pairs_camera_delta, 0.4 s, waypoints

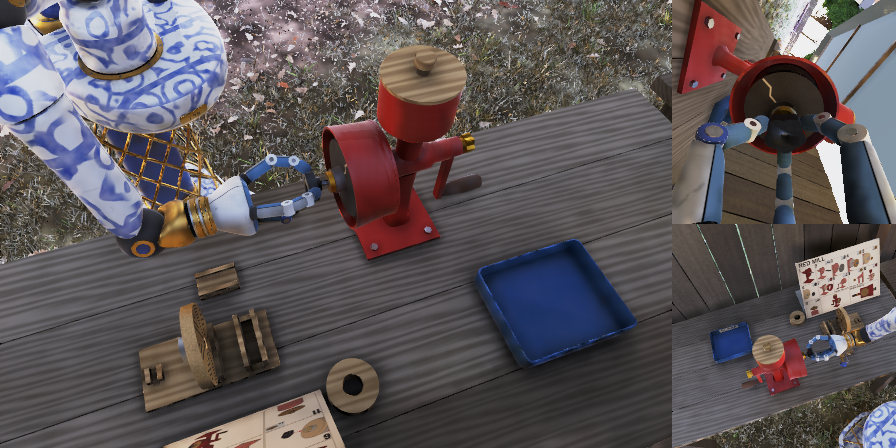R -44 -56 707, 95 -28 17, -1 -56 -83, 39, tips 0 -27 145, 24 15 146, -24 15 146. Base. Camera 734, -1 -54 -84

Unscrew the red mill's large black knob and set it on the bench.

position x=-53 y=+21 z=+4 rotation rx=-8.2 ry=-20.5 rz=+14.6 grip=-15 thumb thumb_x=+0 thumb_y=+28 thumb_z=-15 index index_x=-37 index_y=-19 index_z=-24 middle middle_x=+37 middle_y=-20 middle_z=-25 | base forward=+0 left=+0 turn_left=+0.0
